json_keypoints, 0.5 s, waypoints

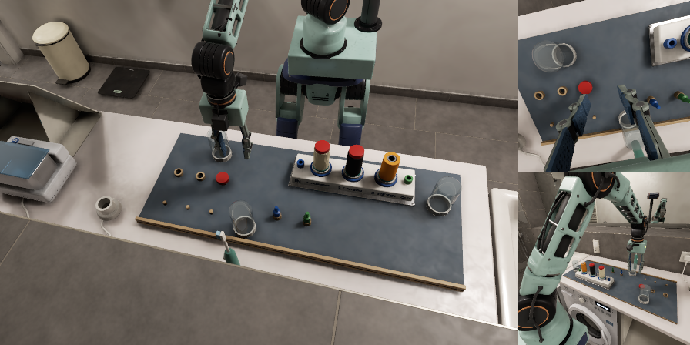R 510 -175 160, 0 0 -100, -1 100 0, 52. Base. Camera 1085 81 914, -55 -19 -81, -20 97 -9
{"arm": {"points": [509.5, -175.5, 279.7, 510.1, -211.2, 159.6, 509.5, -138.9, 159.9]}, "base": [0.0, 0.0, 0.000]}

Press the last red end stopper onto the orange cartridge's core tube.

{"arm": {"points": [517.1, -230.2, 205.7, 518.5, -265.8, 85.5, 517.1, -193.6, 85.8]}, "base": [0.0, -0.1, 0.000]}
